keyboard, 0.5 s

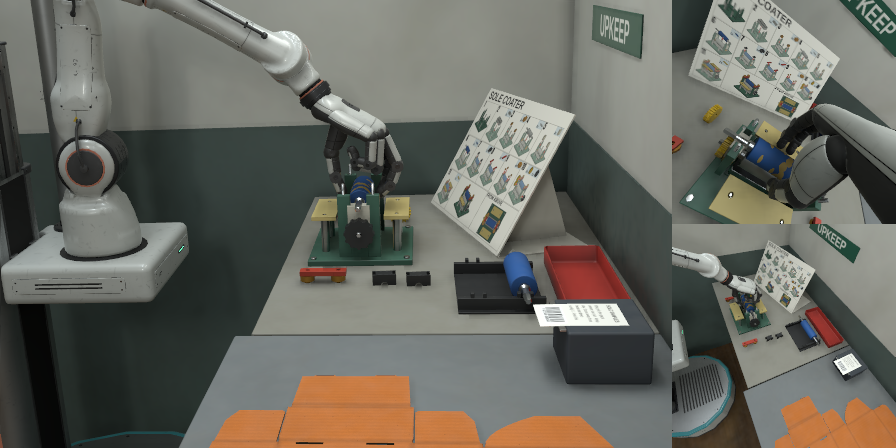R 32 404 1627, -1 100 0, 99 1 -10, 56, tips 22 28 177, 34 105 178, 9 106 178, -14 57 94, -30 56 85. Base. Camera 532, -1 28 96, 100 5 0

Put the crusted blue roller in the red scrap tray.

> f1 x21 thumb 0 13 0 index 0 -12 0 middle 0 -12 0
